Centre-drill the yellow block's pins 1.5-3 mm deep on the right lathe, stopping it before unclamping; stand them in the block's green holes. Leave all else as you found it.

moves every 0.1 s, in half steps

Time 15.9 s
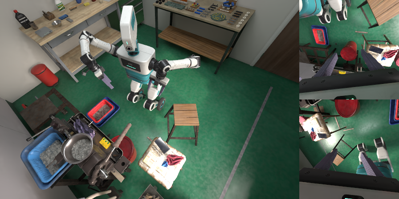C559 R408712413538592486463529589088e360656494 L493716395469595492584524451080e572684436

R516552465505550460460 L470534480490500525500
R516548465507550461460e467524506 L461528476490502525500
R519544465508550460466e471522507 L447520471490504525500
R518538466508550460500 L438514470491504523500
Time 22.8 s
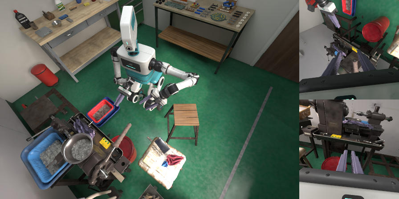C559 R402764396446534423418500558014e392784488 L471718367421561490560572465060e572712422

Re499498502 L461502515499512497500e476512464
L461500515498512496500e473506465
Re501504498 L457494517496512492500e470500463
L460494516496510492500e471492468
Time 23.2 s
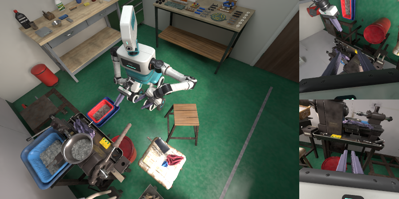C559 R402765396445534423418500558014e391784488 L462718370423564495560569458060e566714414

Re500502500 L467496513494510491500e475488473
L470498511494508491500e475484476
L473494511494506491500e476480479
L478494511492506490500e477482480
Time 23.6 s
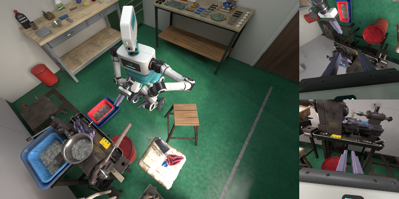C559 R402764396445534423418500558014e392784488 L456717373428569497562562452060e560711408

L479494510492506490500e481478485
L482496509492506490500e483480486
L487494505493504493500e485480490
L491496503493502493500e487478494
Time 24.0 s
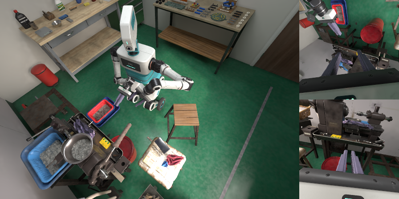C559 R402765396445534423418500558014e391784488 L452716375433574495564555446060e556706404

L493496503495502494500
L493496503496500495500
L496498502498500496500
L496498502
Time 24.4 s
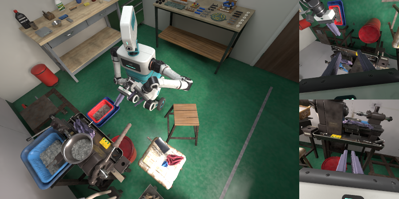C559 R402764396446534423418500558014e392784488 L451715375436576494566551444060e554703403

L498498499498500499500
hold
hold
hold
B504500497
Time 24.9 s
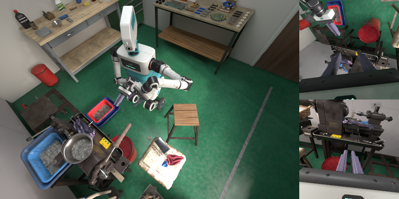C559 R402764396446534423418500558014e392784488 L451715375436577493566550444060e554703403

B516500489
L498502499 B532499479
R497504498 B545499471
B550499467
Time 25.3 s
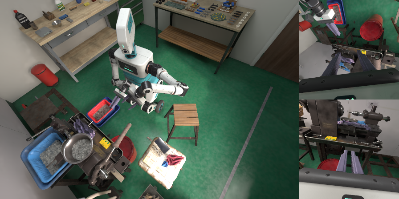C559 R392764391442534426421500561014e384784482 L440715368436576496563550441060e541703387

B549499468
L499500502 B541499473
B527499482
L503498502 B511499493
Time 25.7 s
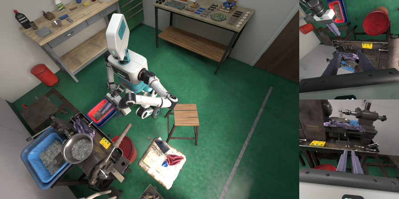C559 R371765380436534432427500568014e373784472 L417716352436577502558550435060e521703365

R503496502 B506500509
B514501526
L502502497 B527501542
R501502496 B537501554
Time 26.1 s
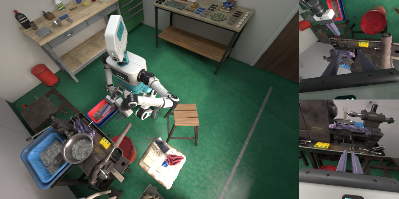C559 R373764373439534428424500565014e370784462 L420715347436577499561550438060e526703366

B541502561
L501500498 B542503562
B540502559
B533501550
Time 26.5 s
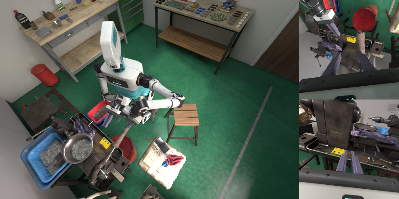C559 R386764343455534417412500548014e365784433 L437715328437576486572550452060e536703368

B524501536
B513501519
R499500502 L499500502
L496498502
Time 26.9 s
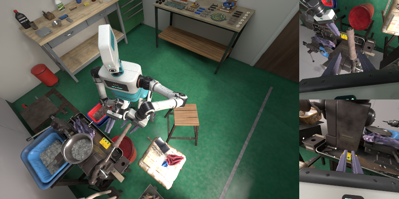C559 R392765333461534414409500541014e364784421 L444715322438576481575550457060e540703369

hold
hold
hold
hold
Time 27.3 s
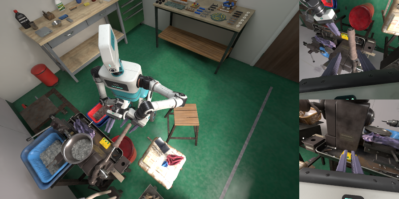C559 R392764334461534414409500541014e364784422 L444715322438577481575550457060e539703369

R496508485503500499500
R491516467507500497500
R486524449509500494500
R485532437512498493500
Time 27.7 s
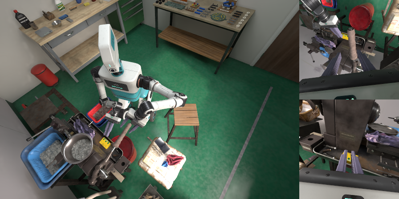C559 R389769325462540417409500542014e365783420 L444715322438577481575550457060e539703369

R484534431512498493500
R484532435511498495500e496482471
R486528447509498497500
R489520456508498496500
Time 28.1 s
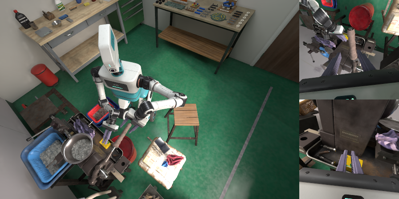C559 R386776312464548420409500541014e364780414 L444715322439577481575550457060e539703369

R493512471505498496500
R496508485
R498504492
hold
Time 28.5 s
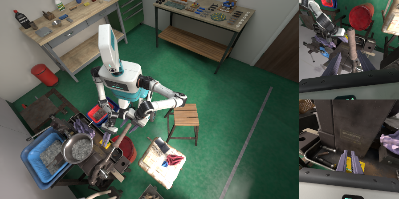C559 R385777308465549420408500540014e365778412 L444715322438577481575550457060e539703369

hold
hold
R499504502497500501500
R499508502492500504500
R500512500485500507500
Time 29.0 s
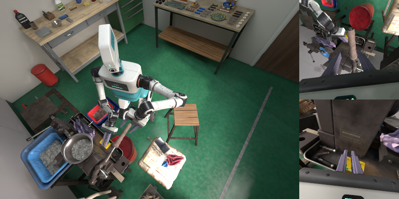C559 R385778309465548420408500540014e364779414 L444715322438577481575550457060e539703369

R500514500482500509500
R498514499483502508500
R500512500485500507500
R502510501489498505500
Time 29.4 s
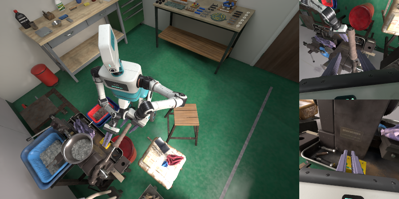C559 R385781308462534414409500541014e362782418 L444715322438577481575550457060e539703369

R500506500493500503500
hold
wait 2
R500500500500500500486
hold
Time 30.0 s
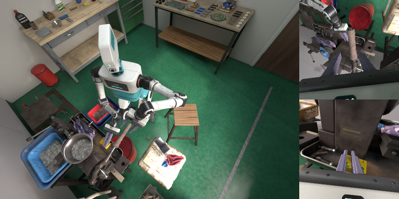C559 R385782308461531413409500541014e361782419 L444715322438577481575550457060e539703369

hold
hold
hold
hold
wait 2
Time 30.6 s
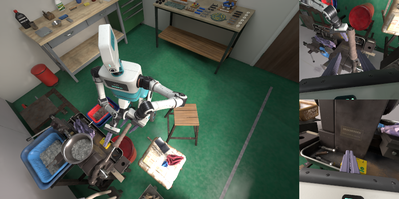C559 R385782308461531413409500541001e361782419 L444715322438577481575550457060e539703369

R500486500 L500500500514482505500
R500476500499500497500 L500500500530462509500
R499474502498502492500 L500500500543448512500
R497476505496506485500 L500500500552436516500
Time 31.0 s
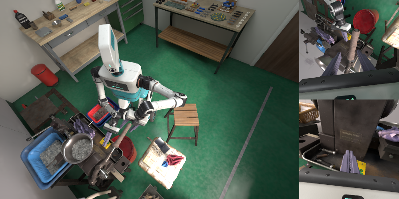C559 R385778309462531413409503541001e362782418 L444715322439577481579560488060e539703369

R497470508491510477500e508500498 L500500500558428518500
R496464509489512470500 L500500500562422518500
R494460508488512468500 L500500500564420520500
R494462508488512468500 L500500500564420520500e504490508
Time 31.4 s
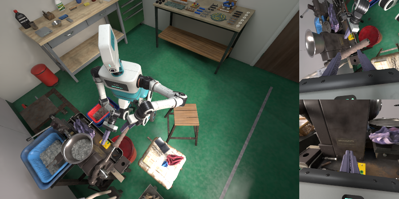C559 R384770310462533414415525547001e365782418 L444715322439577481555559559060e539702369

R493462510488512468500 L500500500564420520500
R492458512488512468500 L500498500564420520500
R489458512488512468500 L500500500564420520500
R487458513489512466500 L500502500564422520500
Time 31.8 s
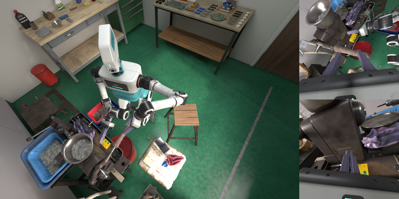C559 R382761313463535414430549551001e370782418 L444715322439577481498522598060e540701370

R481456514489514466500e518494495 L500502500564422520500
R478454514488514468500e513492492 L500500500562420518500
R474454516487512467500e496490485 L500498500558424518500
R473454518488512468500e494490481 L500500500556430517500
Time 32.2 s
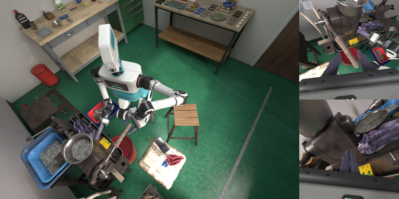C559 R378751316464538414451570551001e373781416 L444715322439577481443473578060e540700371

R470452516488512468500e507488483 L500500500548442516500
R468454515488512468500e501486481 L498504499536454510500
R463458511488514468500e486486478 L494520498521474505500
R458466505488514468500e494488481 L486540495506492502500
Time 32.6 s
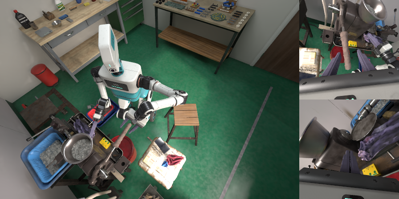C559 R370741320466539414476584548001e372778412 L443717322439577481425451543060e540700371

R453474497488512468500e495490487 L482560490502498501500
R450480492488512468500e477490487 L476570489
R441488487488512468500e476492489 L469562489
R437496479488512468500e490496493 L468548490
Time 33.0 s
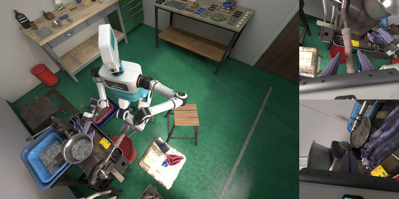C559 R359736318468540414503591541001e368776409 L438731320439577481425450542060e540703370

R439500475489512470500e488496497 L474536492
R445502477491510474500e469496496 L478528493
R460502485494508481500e471498497 L483520496
R475504490495504489500 L492512497
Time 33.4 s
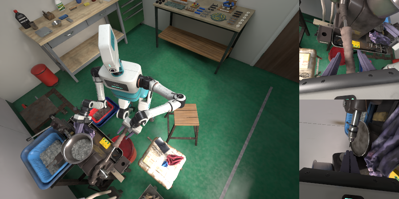C559 R348737313469541414523591535001e364775408 L433737318439577482425450542060e537703367

R489500495496502495500 L498504499
hold
hold
L500500500500500500460
L500500500500500500460
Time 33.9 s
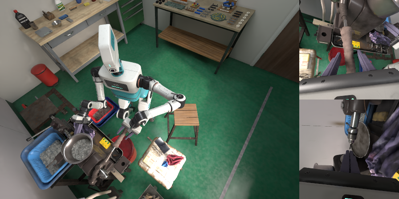C559 R345737312470540413527591533001e364775408 L432738318439577481425450542060e537703367

L500500500500500500460
hold
L500500500500500500460
hold
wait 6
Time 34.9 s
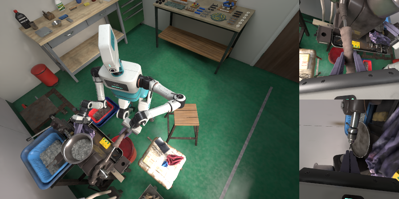C559 R345737312470540413526591533001e364775408 L432738318438577481425450543030e537703367

R500502500503506502500
R498502499505512503500
R501502496507522507500
R499502494508528510500
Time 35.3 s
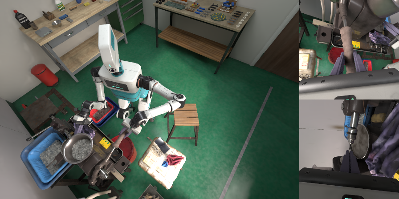C559 R345737312460542418527590533001e366773406 L432738318438577481425450543030e537703367

R499502494509530511500
R498502496508528510500
R497502493504518508500
R494506491502510504500
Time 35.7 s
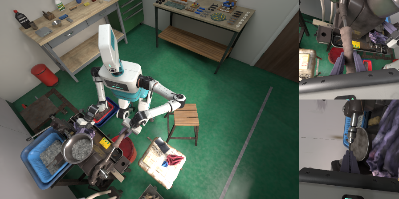C559 R345738311442542430526591533001e370769401 L432738318438577481425450543030e537703367

R497504491
R502502494
hold
R503500499
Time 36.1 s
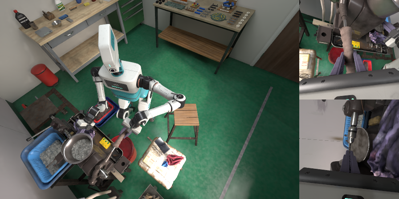C559 R344738310441542431527591533001e370768401 L432738318438577481425450543030e537703367

R504500501500498500500
R504500501499494497500
R503500499496486495500
R502500497495480494500
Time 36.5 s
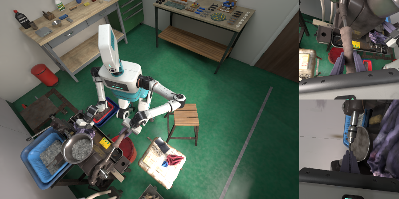C559 R344738309447542427527591533001e369770402 L432738318438577481425450543030e537704367

R501502496496480492500e478514514
R501502496496480492500
R501502496495482494500
R502500497495486497500
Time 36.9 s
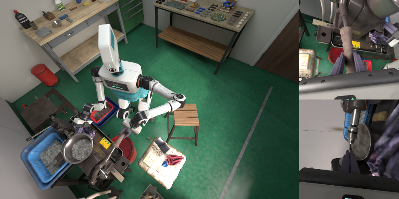C559 R344739308460542418527591533001e365773405 L432738318438577481425450543030e537703367

R501500498497492498500
R503500499
hold
hold
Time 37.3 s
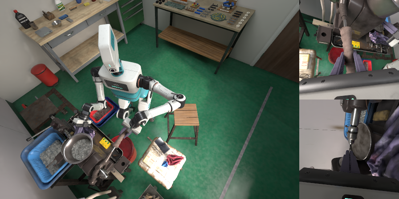C559 R344739308462541417527591533001e365773406 L432738318438576481425450543030e537703367

R502500497499494497500
R502502494498488496500
R502502494497488498500
R505500493497492498500
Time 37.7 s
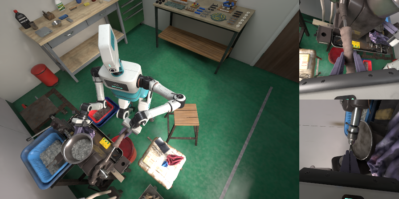C559 R344739308468540414526591533001e363774407 L432738318438576481425450543030e537703367

R507500493
R510500492
R509500494
R506500495
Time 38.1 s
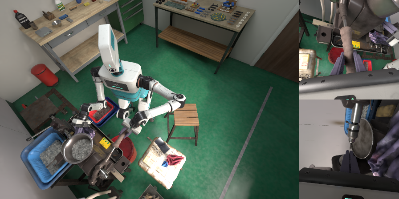C559 R346739306469540414526591533001e364774407 L432738318438576481425450543030e537703367

R506500495
R504500498
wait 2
L512500493500502500500
L523500487500508500500
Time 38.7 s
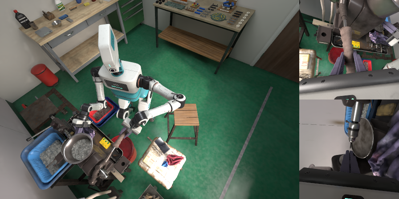C559 R346739306469540414526591533001e364774407 L433738318438576482425450543030e538704367

L536500479500512500500
L542500473500516500500
L545500470500516500500
L541500468498514499500
